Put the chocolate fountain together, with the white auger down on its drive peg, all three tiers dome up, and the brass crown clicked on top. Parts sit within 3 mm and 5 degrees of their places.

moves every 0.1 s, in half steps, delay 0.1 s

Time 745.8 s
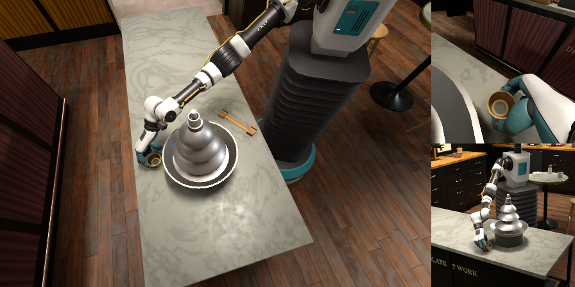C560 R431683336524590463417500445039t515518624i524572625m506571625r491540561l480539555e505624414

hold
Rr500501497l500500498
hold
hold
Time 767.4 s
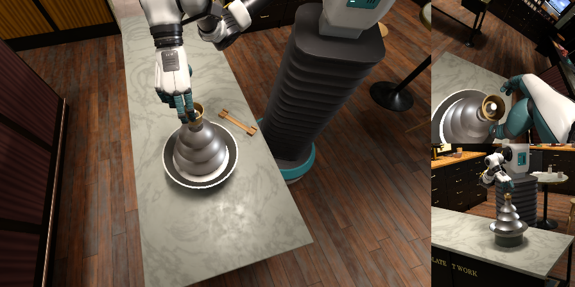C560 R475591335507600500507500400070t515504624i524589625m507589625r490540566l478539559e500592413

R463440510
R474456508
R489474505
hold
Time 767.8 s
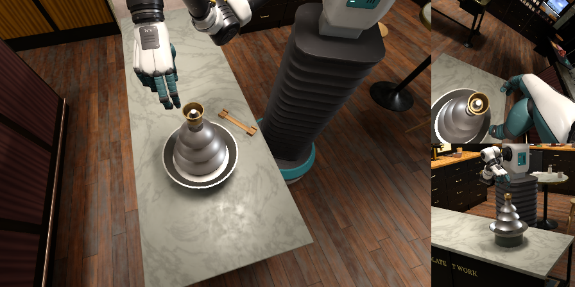C560 R469583336507600500507500400070t515504624i524589625m507589625r490540566l478539559e499586409

hold
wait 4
R501496502
hold
R503496501
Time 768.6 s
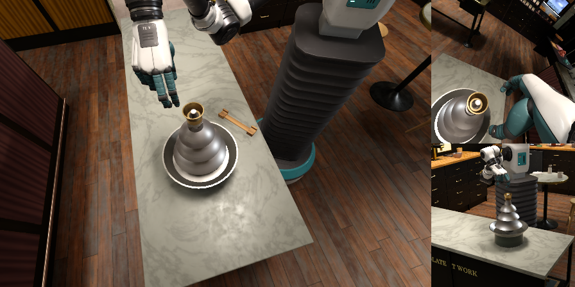C560 R469582336507600501507500400070t515504624i524589625m507589625r490540566l478539559e499585408

hold
hold
hold
hold
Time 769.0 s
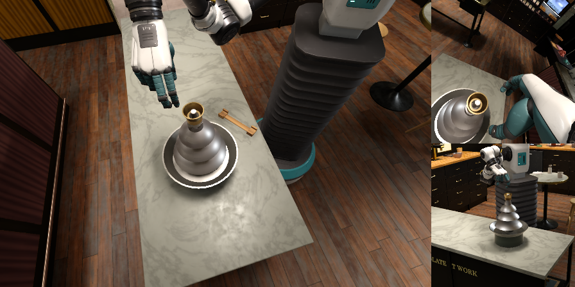C560 R469582336507600500507500400070t515504624i524589625m507589625r490540566l478539559e499585408

hold
hold
hold
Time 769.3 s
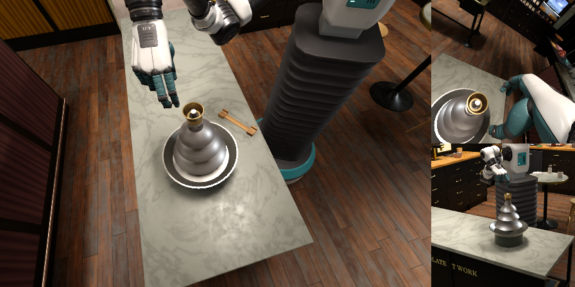C560 R469582336507600500507500400070t515504624i524589625m507589625r490540566l478539559e499585408

hold
hold
hold
hold
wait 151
done
